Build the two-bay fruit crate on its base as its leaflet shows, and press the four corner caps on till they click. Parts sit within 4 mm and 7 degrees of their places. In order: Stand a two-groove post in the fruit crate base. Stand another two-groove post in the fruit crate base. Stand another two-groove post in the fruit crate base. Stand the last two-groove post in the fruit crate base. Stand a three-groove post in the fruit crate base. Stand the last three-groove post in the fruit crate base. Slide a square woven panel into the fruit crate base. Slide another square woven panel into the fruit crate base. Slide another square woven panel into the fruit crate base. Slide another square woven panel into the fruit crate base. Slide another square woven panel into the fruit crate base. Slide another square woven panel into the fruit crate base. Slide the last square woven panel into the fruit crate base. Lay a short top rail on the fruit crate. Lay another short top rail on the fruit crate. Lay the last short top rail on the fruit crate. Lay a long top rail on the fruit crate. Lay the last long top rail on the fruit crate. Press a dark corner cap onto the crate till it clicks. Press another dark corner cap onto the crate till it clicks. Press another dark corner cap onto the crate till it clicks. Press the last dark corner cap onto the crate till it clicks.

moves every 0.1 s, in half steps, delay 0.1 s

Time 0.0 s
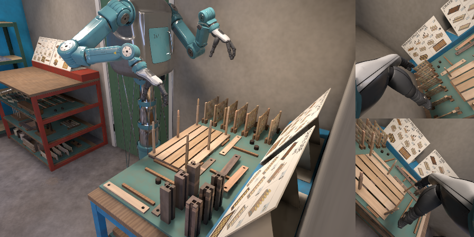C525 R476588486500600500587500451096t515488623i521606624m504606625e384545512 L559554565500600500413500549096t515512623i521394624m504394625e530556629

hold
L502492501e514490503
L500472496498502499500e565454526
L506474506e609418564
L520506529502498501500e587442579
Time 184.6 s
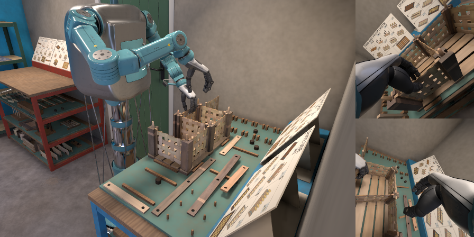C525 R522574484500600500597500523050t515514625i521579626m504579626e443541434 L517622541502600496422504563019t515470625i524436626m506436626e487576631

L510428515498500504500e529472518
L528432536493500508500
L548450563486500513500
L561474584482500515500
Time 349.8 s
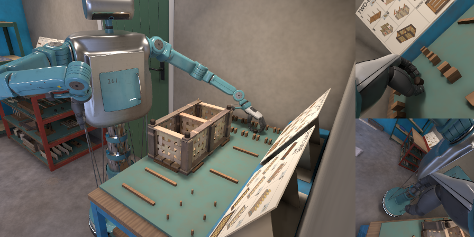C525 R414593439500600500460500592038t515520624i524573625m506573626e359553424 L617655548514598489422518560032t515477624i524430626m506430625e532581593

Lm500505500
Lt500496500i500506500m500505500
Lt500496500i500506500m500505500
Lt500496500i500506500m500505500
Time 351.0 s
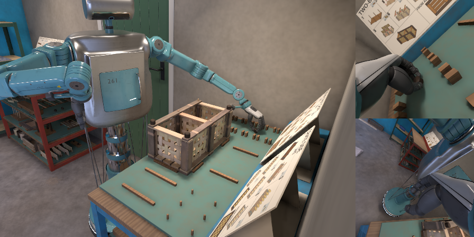C525 R414593439500600500460500592038t515520624i524573625m506573626e359553424 L617654548514598489422518560014t515468624i525440625m506438625e533580594

L465444506500526500500
L456450506500534500500
L454458505500538500500
L453464506499540502500
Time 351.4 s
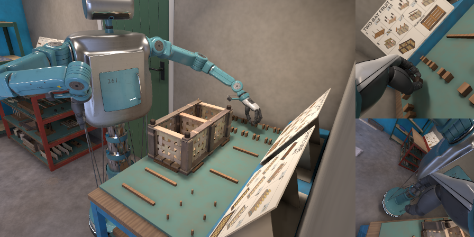C525 R414593439500600500460500592038t515520624i524573625m506573626e359553424 L609642550512598487434518573012t515467623i526441625m505438625e533570605

L455466507499542502500
L453468506500542500500
L453468506498542499500
L451470507497540501500
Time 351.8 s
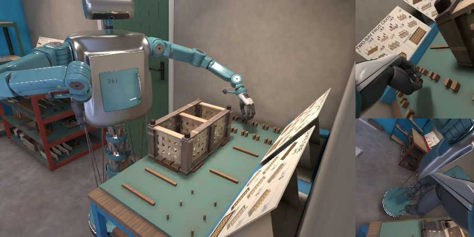C525 R414593439500600500460500592038t515520624i524573625m506573626e359553424 L601636551508598485455518587012t515467623i526441625m505438625e531565611

L452470508499540502500
L451472505500540500500
L451470505500540500500e492488514
L451472507500540500500t504470487m500518491e493498512
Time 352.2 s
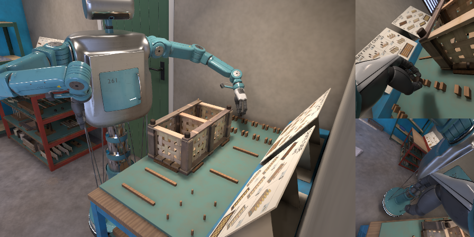C525 R414593439500600500461500592038t515520624i524573625m506573626e359553424 L590629552503598482485518597012t515467623i526441625m505438625e530559615

L451472510502540501500e492500511
L451472510502540501500e495496509
L452470508500540500500t504469486i495517492e495494509
L451472507499540502500
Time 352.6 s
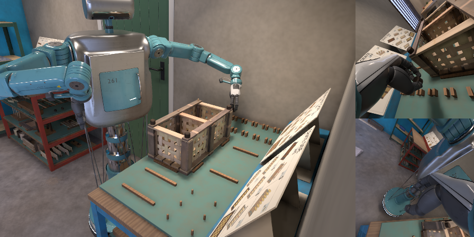C525 R414593439500600500461500592038t515520624i524573625m506573626e359553424 L581624554499598483509517598012t515467623i526441625m504438625e528559617

L451472507499540502500
L451472507502540501500
L451470505502540501500
L449470506500540500500
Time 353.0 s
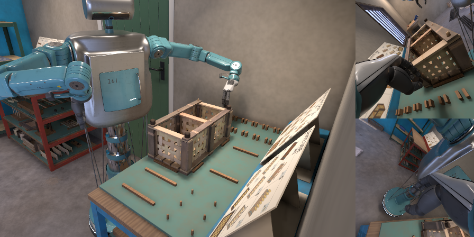C525 R414593439500600500460500592038t515520624i524573625m506573626e359553424 L570618555494598483537518591012t515467623i525441625m504438625e527559619

L442466507499536502500
L425458509499526502500
L411450513502514501500e446538541
L407448516e438538543
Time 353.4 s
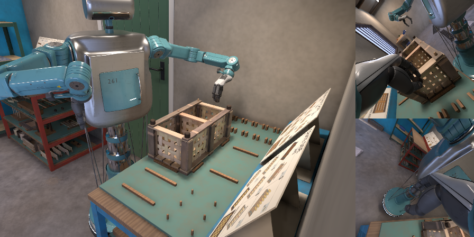C525 R414593439500600500460500592038t515520624i524573625m506573626e359553424 L555610557490598485559518579012t515467623i525441625m503438625e523562622

L410452515e439534537
L419464511e445528529
L432478508t503470486i496518492m502519490
L450498504
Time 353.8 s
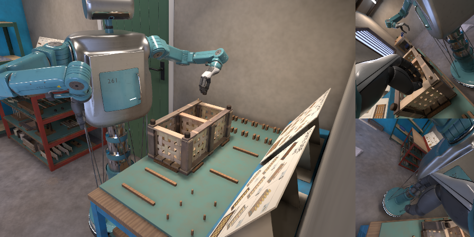C525 R414593439500600500460500592038t515520624i524573625m506573626e359553424 L538601560491599486560517578012t515467623i525441625m504438625e511569630

L469512503
L486512501i495517493m497518491
Lt504474490i498505498m495515493
Lt504485494i499505499m498505499
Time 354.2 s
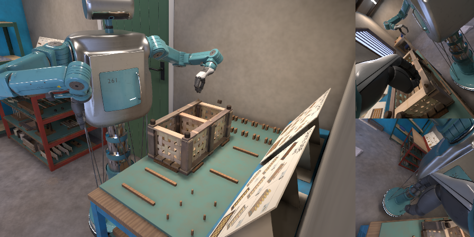C525 R414593439500600500460500592038t515520624i524573625m506573626e359553424 L532602561490598486560517578000t514456620i522450622m507448620e505572632

L500500500t501509505i502493504m500494505
Lt501506505i502497503m500497505
Lt500503504i501500502m500500503
Lt500497501i500504500m500504500
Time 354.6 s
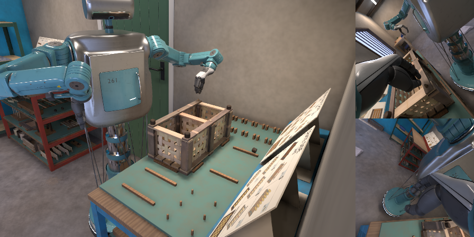C525 R414593439500600500460500592038t515520624i524573625m506573626e359553424 L532602561490598486560518578002t515461624i524445625m506444625e505572632

Lt501494499i499503499
Lt502480492i498510496m499509495
Lt504470484i496515493m499514492
Lt503474486i497513494m499512493
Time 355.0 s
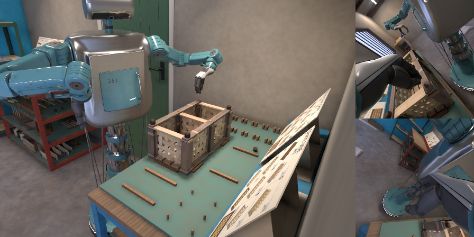C525 R414593439500600500460500592038t515520624i524573625m506573626e359553424 L532602561489598486560518578000t515455623i524449625m505449624e505572632

Lt503483492i498510496m501507496
Lt502493497i500506498m502502499
Lt500502500i500501500m501498501
Lt499504501i500501500m500497502
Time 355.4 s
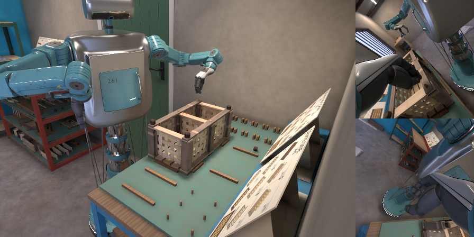C525 R414593439500600500460500592038t515520624i524573625m506573626e359553424 L532602561490598486560518578000t516453622i524448625m506450624e505572632

Lt499502500
Lt499501500
B500500495
B500500500
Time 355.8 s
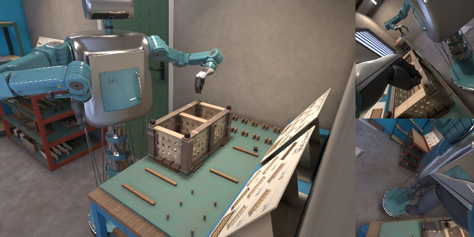C525 R414593439500600500460500592038t515520624i524573625m506573626e359553424 L532602561489598486560518578000t516456623i525448626m506449625e505572632

hold
hold
hold
hold
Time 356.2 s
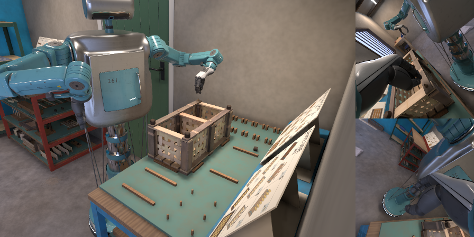C525 R414593439500600500460500592038t515520624i524573625m506573626e359553424 L532602561489598486560518578000t515456623i525448626m506449625e505572632

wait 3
Li499501499m500500499
hold
Lt499499500
Li500502500
hold
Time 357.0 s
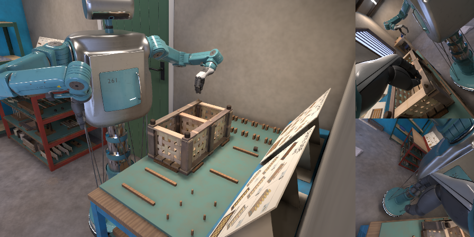C525 R414593439500600500460500592038t515520624i524573625m506573626e359553424 L532602561489598486560518578000t515456623i524448625m506448624e505572632

hold
Li499502499m500501500
hold
Lt499504501i501495501m500503498
Lt499519504i501480504m499510487
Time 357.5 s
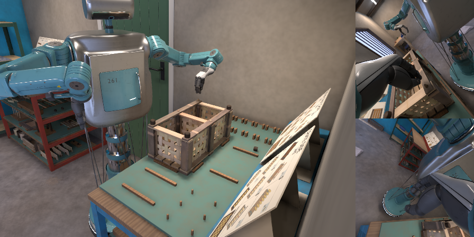C525 R414593439500600500460500592038t515520624i524573625m506573626e359553424 L532602561489598486560518578000t515456623i524448625m506449624e505572632

Lt497540503i497463503m499513468
Lt498545500i491457498m499506459
Lt501536496i492468495m501499469
Lt502521496i495482495m502495483
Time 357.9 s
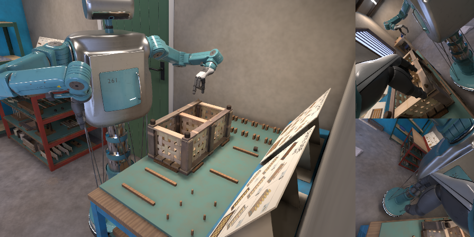C525 R414593439500600500460500592038t515520624i524573625m506573626e359553424 L532602561489598486560518578050t513498626i520406628m505460585e505572632

Li497492497
hold
Lt501501500m500500499
Lm500500499 B500500495
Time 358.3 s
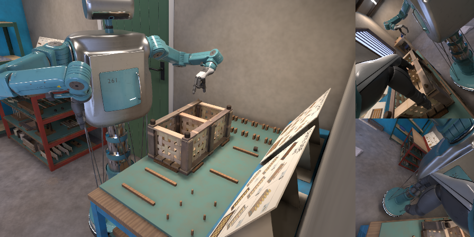C525 R414593439500600500460500592038t515520624i524573625m506573626e359553424 L532602561489598486560518578070t515512623i516397625m506457575e505572632

B500500481
B500500464
B501501449
B501501439
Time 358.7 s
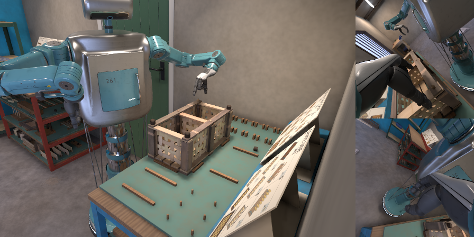C525 R406593440500600500467500595038t515520624i524573625m506573626e352553428 L533602552488598487565518574070t515512623i515397625m506457574e510572627

B501501435
B500500438
B500500446
B500500459
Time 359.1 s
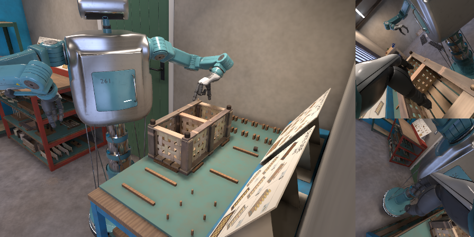C525 R389593442500600500484500599038t515520624i524573625m506573626e332553441 L533602532486598489577518562070t515512623i515397625m506457574e524572608

B501500475
hold
hold
hold
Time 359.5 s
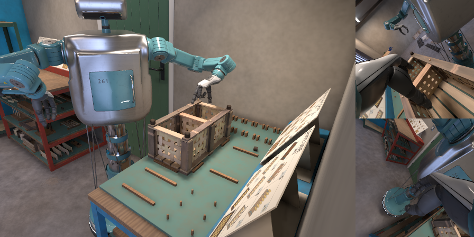C525 R381593445500600500492500600038t515520624i524573625m506573626e324553448 L531602522485598490582517555070t515512623i515397625m506457574e529572598

hold
hold
hold
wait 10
L514490496t500491501i500506501
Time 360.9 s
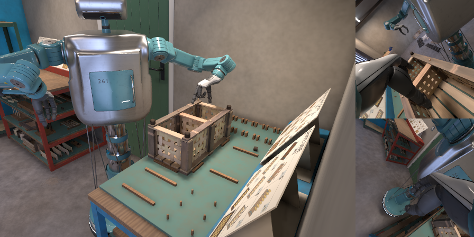C525 R381593445500600500492500600038t515520624i524573625m506573626e324553448 L532602522486598490582518555070t515512623i515397625m506457574e529572598

L533482490499498497500t500486501i500512501
L557492483498492495500t500486501i500511500
L577510476497486489500t500488500
L590526472496480486500t500488500i500507499
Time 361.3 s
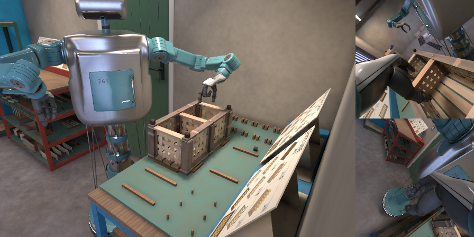C525 R381593445500600500492500600038t515520624i524573625m506573626e324553448 L540601519488599489580516558049t516497625i515410626m506457574e532571596

L596534470495478484500t500488500i500511500e521486477
L599540469496476482500t500489500i500512500e521484477
L599540469494476481500t500501500i500504500e522484476
L600542468494476481500t500492499i500508499m500500499
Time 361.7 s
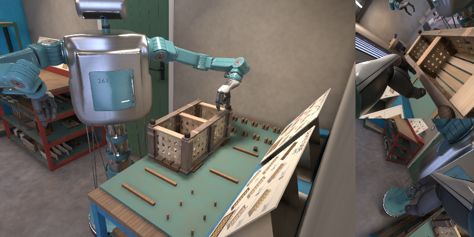C525 R381593445500600500492500600038t515520624i524573625m506573626e324553448 L558607514499599486573510568032t516485625i515420626m506457574e537568591

L600542468494476481500t500501500i500502500m500500501
L597544469494476481500t500497500i500504500m500500501
L594548469494476481500t500495499i500506499m500499500
L590558469494476481500t501481496i502519496m500500497
